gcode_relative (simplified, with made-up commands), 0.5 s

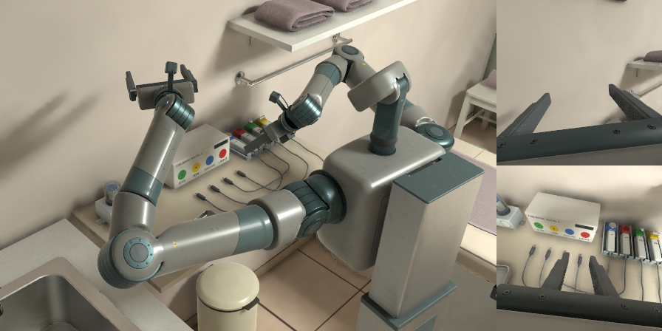R 507 36 1059, 65 18 -73, 24 -97 -3, 44. L 530 350 1378, 93 -35 -9, -34 -94 3, 128. Camera -661 974 2020, 65 -51 -57, -60 -80 3

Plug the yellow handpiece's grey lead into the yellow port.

T1 G91 G1 X10.1 Y-0.7 Z-56.3 A-0.7 B1.2 C-1.6 S44.0
T2 G91 G1 X0.1 Y0.1 Z-0.1
